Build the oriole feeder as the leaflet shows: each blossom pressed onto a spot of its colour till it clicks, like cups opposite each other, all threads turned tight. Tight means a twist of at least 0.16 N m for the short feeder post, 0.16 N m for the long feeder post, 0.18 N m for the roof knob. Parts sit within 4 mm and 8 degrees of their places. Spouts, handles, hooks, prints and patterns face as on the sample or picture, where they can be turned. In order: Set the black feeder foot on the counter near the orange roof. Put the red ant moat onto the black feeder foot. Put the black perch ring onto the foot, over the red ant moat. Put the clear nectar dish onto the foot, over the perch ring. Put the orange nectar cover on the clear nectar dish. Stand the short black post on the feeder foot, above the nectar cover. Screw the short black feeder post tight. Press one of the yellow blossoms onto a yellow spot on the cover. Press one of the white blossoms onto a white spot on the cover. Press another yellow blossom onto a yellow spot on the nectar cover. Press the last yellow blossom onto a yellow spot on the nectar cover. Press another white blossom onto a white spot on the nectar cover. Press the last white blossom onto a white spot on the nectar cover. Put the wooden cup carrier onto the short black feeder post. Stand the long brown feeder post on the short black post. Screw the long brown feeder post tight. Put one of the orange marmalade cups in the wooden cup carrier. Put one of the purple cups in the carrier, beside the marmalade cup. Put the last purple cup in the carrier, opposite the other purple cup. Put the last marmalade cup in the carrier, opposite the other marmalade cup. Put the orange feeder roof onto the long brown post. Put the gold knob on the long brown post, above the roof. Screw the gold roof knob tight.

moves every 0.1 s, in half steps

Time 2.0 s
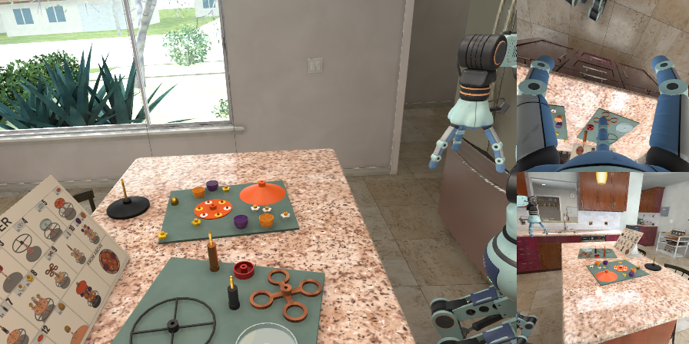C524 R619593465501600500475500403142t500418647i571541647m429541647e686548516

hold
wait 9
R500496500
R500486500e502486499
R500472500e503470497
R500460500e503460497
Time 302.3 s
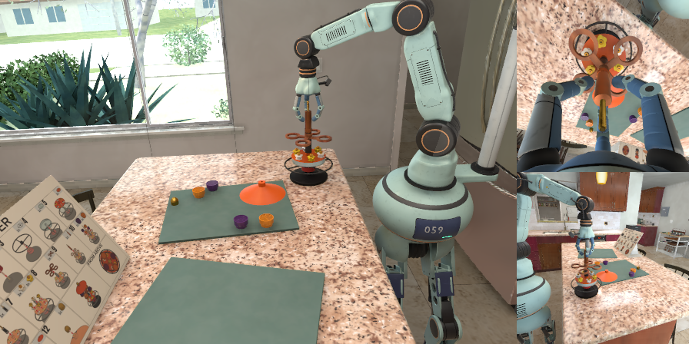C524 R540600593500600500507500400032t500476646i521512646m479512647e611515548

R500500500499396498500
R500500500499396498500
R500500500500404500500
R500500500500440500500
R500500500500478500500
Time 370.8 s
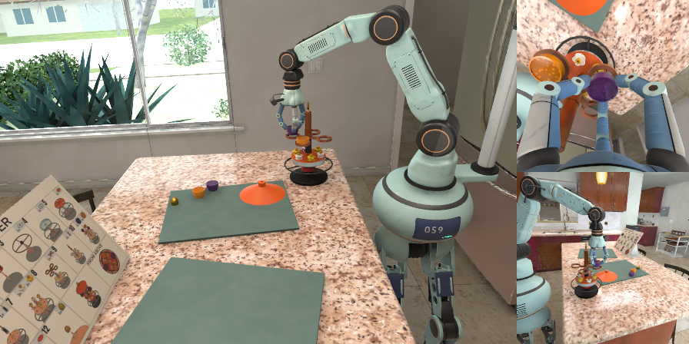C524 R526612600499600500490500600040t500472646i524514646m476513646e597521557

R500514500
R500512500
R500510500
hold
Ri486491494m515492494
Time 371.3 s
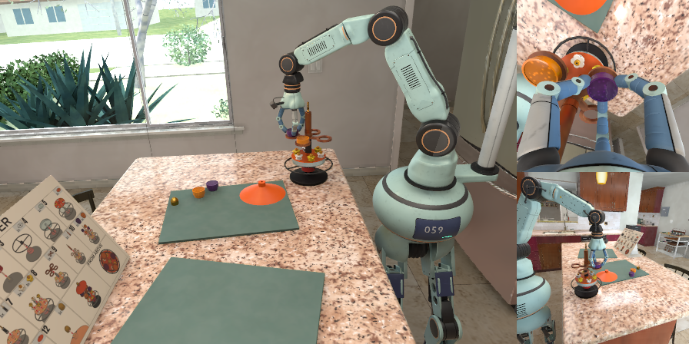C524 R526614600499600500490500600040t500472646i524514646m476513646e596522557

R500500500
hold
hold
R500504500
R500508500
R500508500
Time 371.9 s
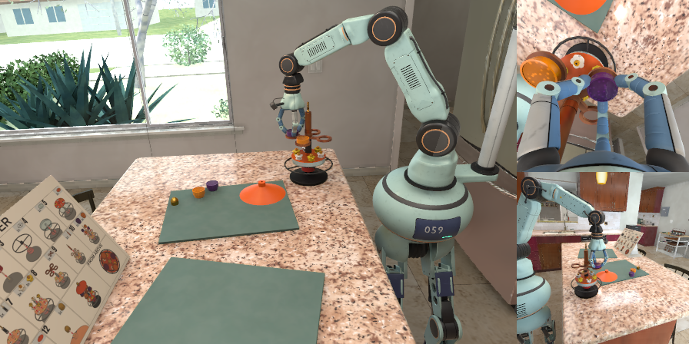C524 R526615600499600500490500600040t500472646i524514646m476514646e596522557

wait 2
Rt500506498i493495497m507496497
R500500500t500499500i499500500m500499500
Rt500498500i502501500m498501500
Rt500496500i503502500m497502500
Rt500493500i506504500m494504500
R500498500i506504500m494504500
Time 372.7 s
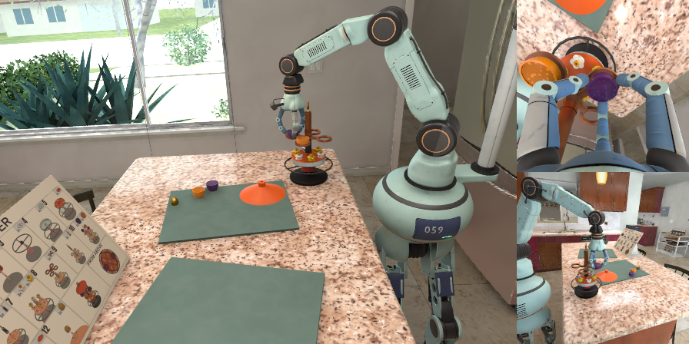C524 R526615600499600500490500600048t500467646i528516646m472516646e595522557

R500496500
R500492500i502501500
R500488500
R498482501
R488466508500494500500
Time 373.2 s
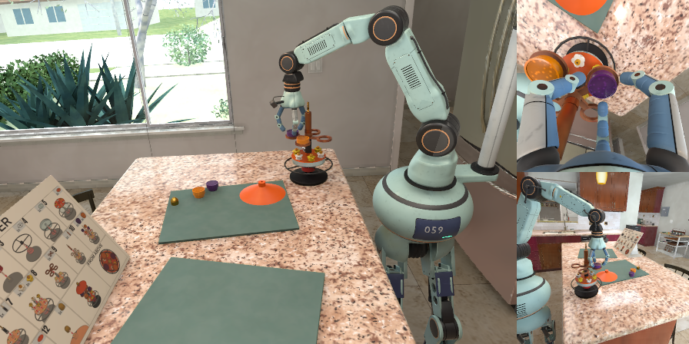C524 R526612600499600500490500600058t500463646i532519646m468518646e596522557

R475452515499488498500
R458456522499480498500m500500501
R449468527500476500500
R457482523500480500500
R471490515500486500500
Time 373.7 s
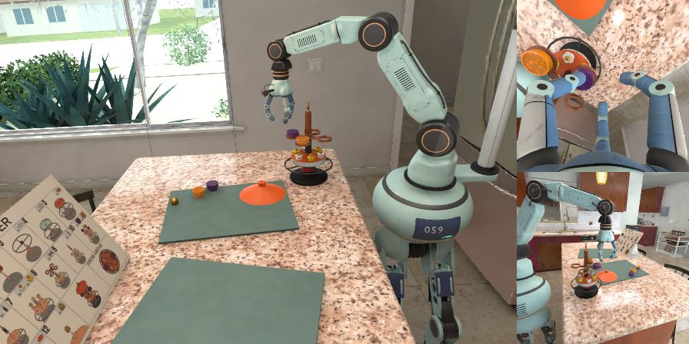C524 R516602606500600499473501596058t500463646i532518646m468519647e589527562

R485496506
hold
hold
hold
B496500500
B489500500
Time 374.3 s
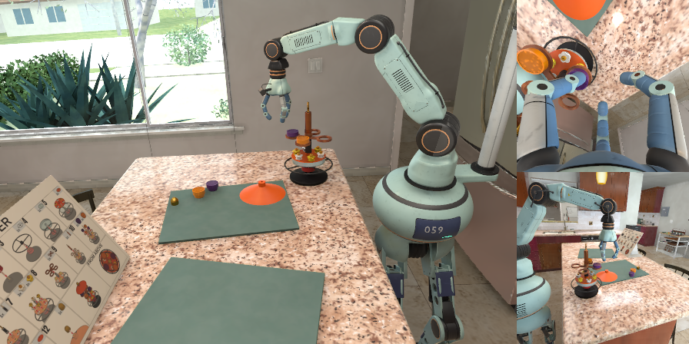C524 R514602607500600500471500596058t500463646i532518646m468518647e588528563

B480500500
B472501500
B464501500
B457501500
B451501500
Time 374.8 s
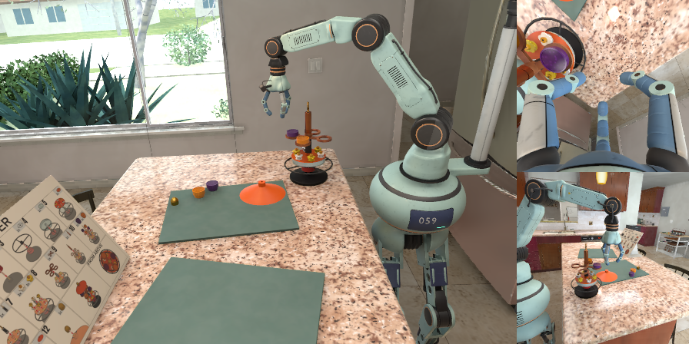C524 R515602623499600500471500596058t500463646i532518646m468518647e589528580

B446501499
B441501499
B437501500
B434501500
B432501500
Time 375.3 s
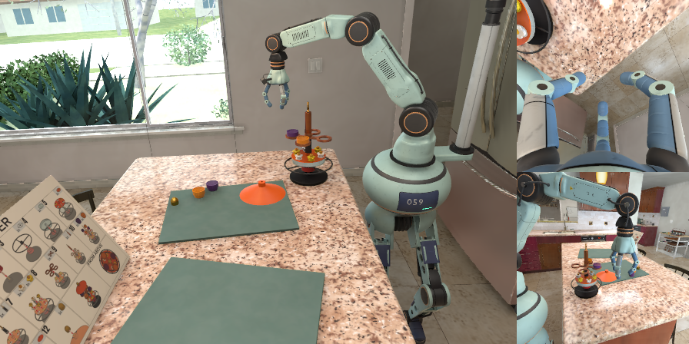C524 R516602657500600499471500596058t500463646i532518646m468518647e590528613

B431501500
B430502500
B431502499
B432501499
B435501500
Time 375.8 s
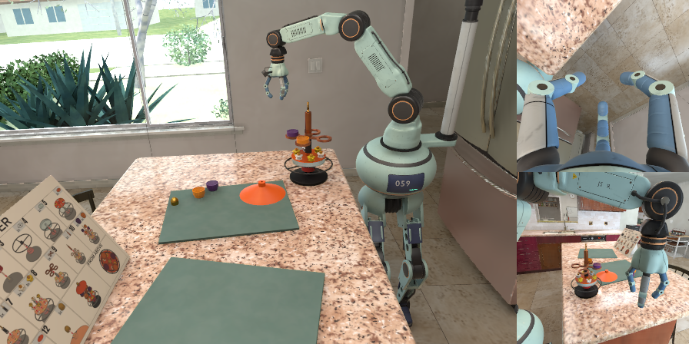C524 R518602695499600499471500596058t500463646i532518646m468518647e592528651

B439501500
B444501500
B448501500
B454501500
B462501499
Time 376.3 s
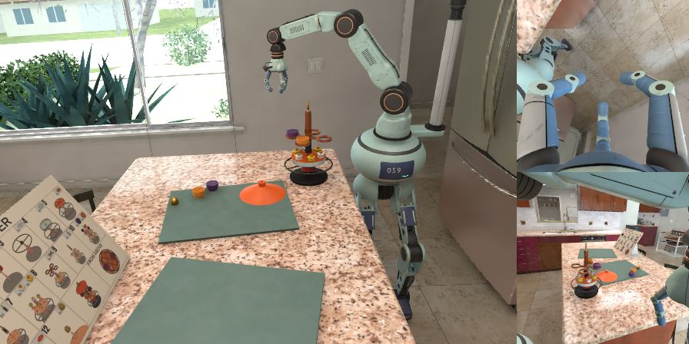C524 R520602726499600499471501596058t500463646i532518646m468518647e593528681

B469501499
B476501500
B484500500
B493500500
B498500502
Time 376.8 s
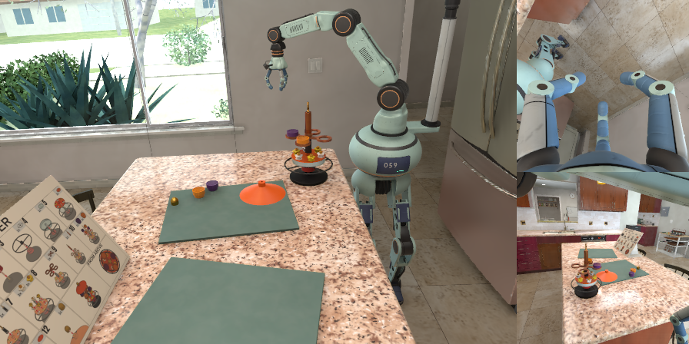C524 R520602738500600499471501596058t500463646i532518646m468518647e594528693

B497500508
B494500515
B490500521
B487499527
B484499535
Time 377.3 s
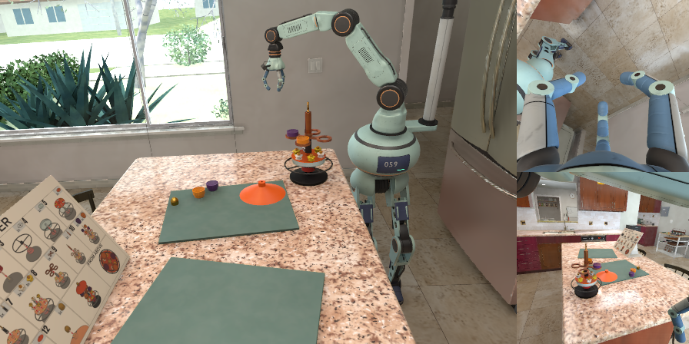C524 R516602733500600499465500594058t500463646i532518646m468518647e593528693

B482499541
B479500547
B476499552
B474499557
B472498563
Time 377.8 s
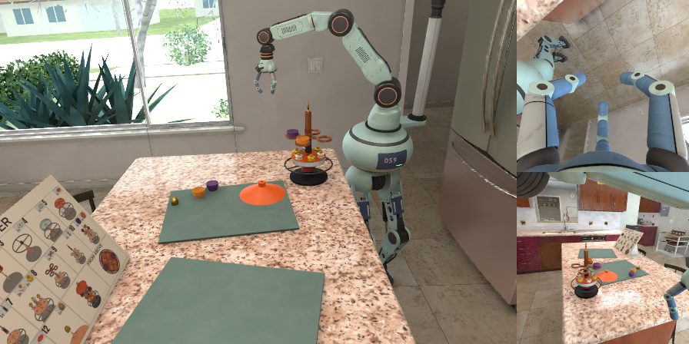C524 R506602720500600499449500586058t500463646i532518646m468518647e588528695

B470498567
B469498571
B468498573
B466498576
B464497579
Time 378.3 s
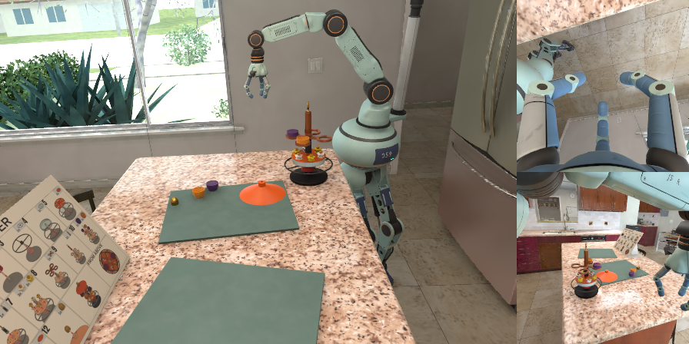C524 R495602698500600499427500569058t500463646i532518646m468518647e581528697

B464497582
B463497584
B463497583
B462497584
R498500501 B463497583
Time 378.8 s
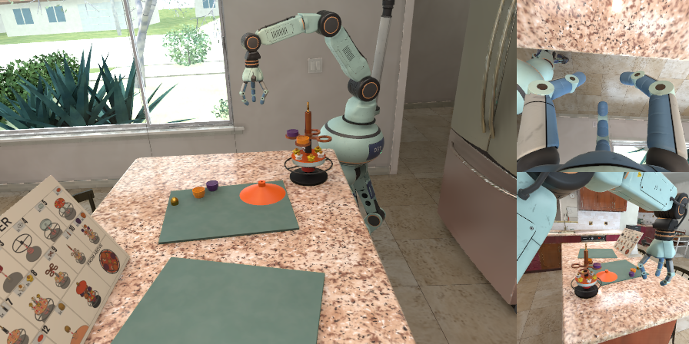C524 R490602670500600499409500542058t500463646i532518646m468518647e572528695

B464497582
B464497583
B465498579
B466498576
B467498574
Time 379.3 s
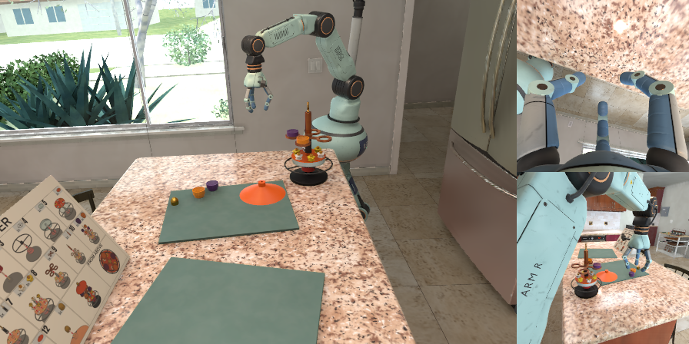C524 R494602643500600499401500513058t500463646i532518646m468518647e564528692

B468498571
B470498566
B472498562
B475499557
B478499551
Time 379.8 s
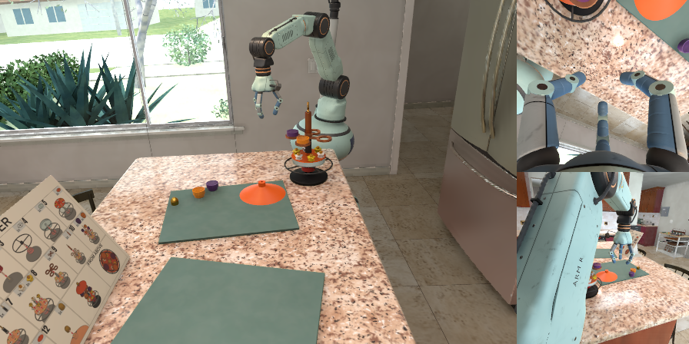C524 R502602622501600500401500488058t500463646i532518646m468518647e559528687

B480499546
B482499540
B485500533
B488500527
B491500521
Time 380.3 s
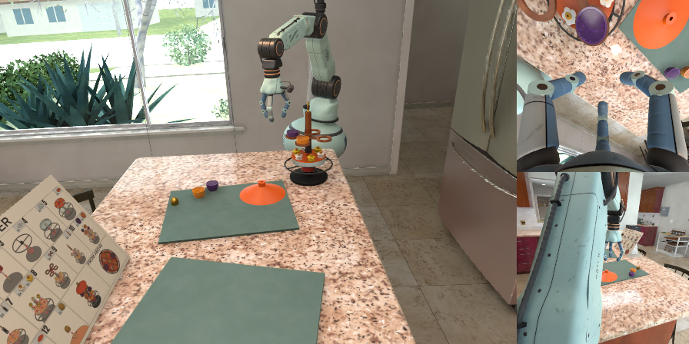C524 R510602612501600500403500474058t500463646i532518646m468518647e557528684

B494500514
B497500506
hold
hold
hold
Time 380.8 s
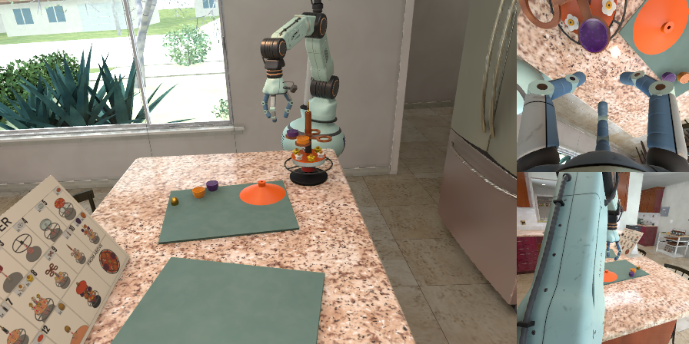C524 R512602610501600500404500472058t500463646i532518646m468518647e556528683

hold
hold
B497500500
B489499500
B479498500
B468498501
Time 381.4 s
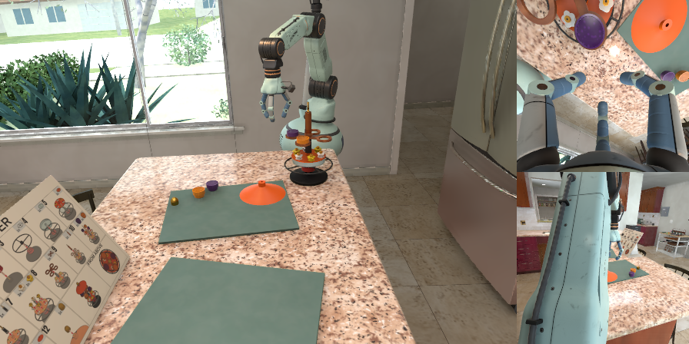C524 R508602610500600499404500472058t500463646i532518646m468518647e552528683

B457497501
B449496500
B443496500
B439495501
B436495501
